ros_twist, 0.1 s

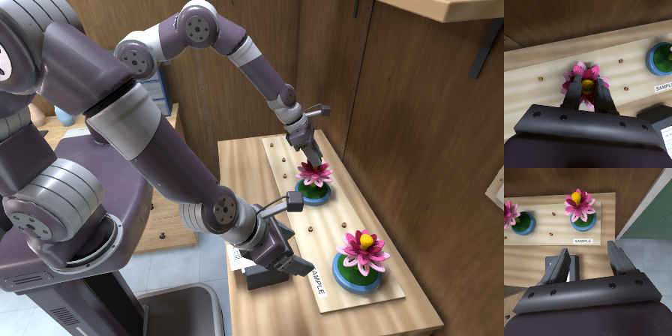R 436 -269 238, 62 8 -78, 13 -99 0, 69. L 624 74 166, 45 -22 -86, -45 -89 -1, 27. Base. Camera 314 -562 699, 13 76 -63, 98 -21 -5

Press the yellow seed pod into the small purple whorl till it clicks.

right_twist: {linear: {x: 0.000, y: 0.000, z: 0.000}, angular: {x: 0.00, y: 0.00, z: 0.00}}
right_gripper: {position: 0.069}
left_twist: {linear: {x: 0.000, y: 0.001, z: -0.010}, angular: {x: 0.00, y: 0.00, z: 0.00}}
left_gripper: {position: 0.000}
cmd_vel: {linear: {x: 0.000, y: 0.000}, angular: {z: 0.00}}
